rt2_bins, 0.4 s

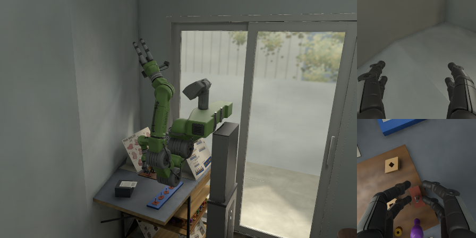R 565 -290 52, -36 16 -92, 40 92 0, 22, tips 18 -19 147, 18 19 147, -18 19 147, -18 -19 147. L 264 286 1024, 66 -31 68, 26 -76 -60, 126, tips 18 74 147, 18 -74 147, -18 -74 147, -18 74 147. Base. Camera -486 1486 1099, 40 -87 -28, -91 -42 2

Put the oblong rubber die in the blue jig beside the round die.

0 128 128 128 128 128 128 215 128 130 128 128 126 128 128 126 128 128 130 128 128 128 128 128 128 128 0 128 128 128 128 128 128 128 128 128 128 128 128 128 128 128
